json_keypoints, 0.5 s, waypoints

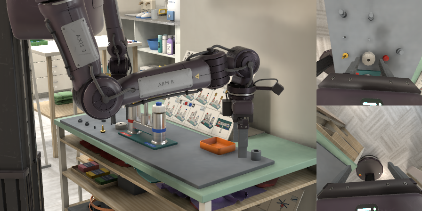R 477 -36 178, 0 0 -100, 0 -100 0, 110. L 102 637 50, 0 1 -100, 77 63 1, 58. Base. Camera 335 -1282 608, -5 97 -25, 100 4 -2
{"right": {"points": [477.1, -35.7, 297.9, 476.9, 29.0, 177.8, 476.9, -101.0, 178.1]}, "left": {"points": [101.5, 636.2, 170.2, 132.0, 661.7, 50.5, 71.7, 612.5, 49.9]}, "base": [0.0, 0.0, 0.000]}

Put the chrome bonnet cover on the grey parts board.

{"right": {"points": [477.0, -36.3, 297.8, 476.9, 28.4, 177.6, 476.9, -101.6, 177.9]}, "left": {"points": [126.3, 605.6, 272.8, 156.7, 630.9, 153.0, 96.4, 581.7, 152.5]}, "base": [0.1, -0.1, 0.000]}
